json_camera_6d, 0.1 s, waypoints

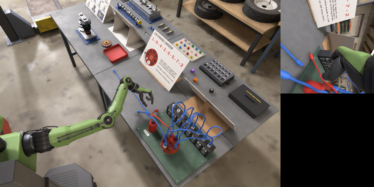R 59 69 1380, 32 94 15, 90 -35 27, 17, tips 15 25 124, 15 69 126, 6 44 74, -10 40 66. Base. Camera 2113, 0 -58 -81
{"arm": {"position": [0.059, 0.069, 1.380], "rotation": [-0.302, -0.052, 0.952, 0.898, -0.350, 0.266], "gripper": 0.017, "thumb": [0.015, 0.025, 0.124], "index": [0.015, 0.069, 0.126], "middle": [0.006, 0.044, 0.074], "ring": [-0.010, 0.040, 0.066]}, "base": [0.000, 0.000, 0.000]}

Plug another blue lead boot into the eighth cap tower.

{"arm": {"position": [0.045, 0.088, 1.436], "rotation": [-0.335, 0.023, 0.942, 0.848, -0.429, 0.312], "gripper": 0.016, "thumb": [0.015, 0.025, 0.124], "index": [0.015, 0.069, 0.126], "middle": [0.006, 0.044, 0.074], "ring": [-0.010, 0.040, 0.066]}, "base": [0.000, 0.000, -0.001]}
